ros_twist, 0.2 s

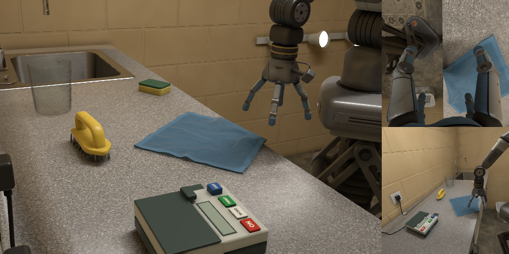R 232 239 104, 1 1 -100, 100 1 1, 126, tips 0 -73 123, 72 0 123, 0 72 123, -72 0 123. Camera 145 1172 428, 28 -88 -38, -95 -32 4

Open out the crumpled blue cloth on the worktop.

twist: {linear: {x: 0.155, y: 0.133, z: 0.116}, angular: {x: 0.00, y: 0.00, z: 0.00}}
gripper: {position: 0.126}
thumb: {thumb_x: 0.000, thumb_y: 0.000, thumb_z: 0.000}
index: {index_x: 0.000, index_y: 0.000, index_z: 0.000}
middle: {middle_x: 0.000, middle_y: 0.000, middle_z: 0.000}
ring: {ring_x: 0.000, ring_y: 0.000, ring_z: 0.000}
